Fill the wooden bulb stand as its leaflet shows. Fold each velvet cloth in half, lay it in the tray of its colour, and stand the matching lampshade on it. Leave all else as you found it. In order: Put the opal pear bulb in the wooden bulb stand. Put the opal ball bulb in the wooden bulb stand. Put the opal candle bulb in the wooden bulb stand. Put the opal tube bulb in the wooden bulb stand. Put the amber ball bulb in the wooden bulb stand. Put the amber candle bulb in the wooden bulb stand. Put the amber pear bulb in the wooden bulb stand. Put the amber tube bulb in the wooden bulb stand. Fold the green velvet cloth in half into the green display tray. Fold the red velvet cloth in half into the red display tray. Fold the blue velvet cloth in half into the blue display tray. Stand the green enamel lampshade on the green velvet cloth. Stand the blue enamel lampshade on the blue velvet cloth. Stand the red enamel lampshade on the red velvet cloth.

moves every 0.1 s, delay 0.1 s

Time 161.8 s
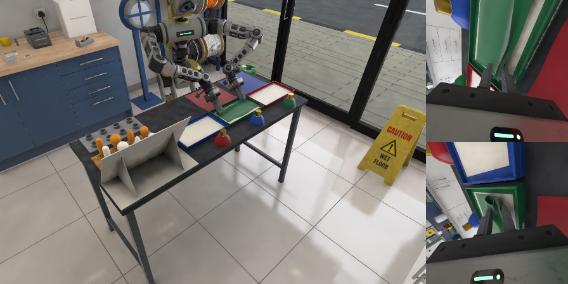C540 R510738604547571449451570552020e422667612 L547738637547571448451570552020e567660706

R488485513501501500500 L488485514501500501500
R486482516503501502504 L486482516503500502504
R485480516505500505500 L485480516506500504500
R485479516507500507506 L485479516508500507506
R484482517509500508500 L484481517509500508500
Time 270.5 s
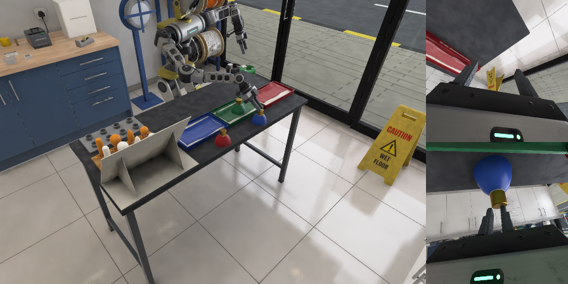C540 R568724587562572467549497587016e463678605 L554698736533594491524501597080e533647812

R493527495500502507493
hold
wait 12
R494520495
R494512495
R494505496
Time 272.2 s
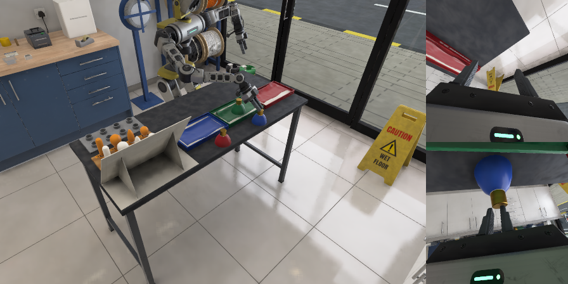C540 R568723586561572467550498586014e463678605 L554698736533594491524501597080e533647812

R495496497501501504496
R496489498
R500482499500500501533
R500484500
R500488500500500500540
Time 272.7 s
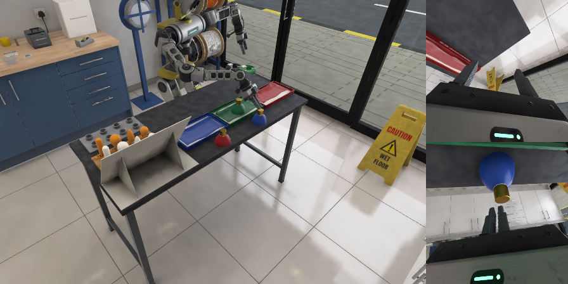C540 R566719585557575467551500586022e463675604 L555698735533594491524500597080e533647812

R500492500500500500531
R500495500
R500498500
hold
hold
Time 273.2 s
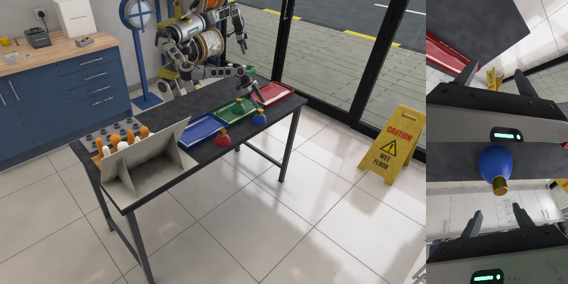C540 R566715585557575467551500586066e463673603 L555698735533594491524500597080e533647812

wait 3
R499501500
hold
R500501500
hold
R501501500
R503505502
R506510505499500500503
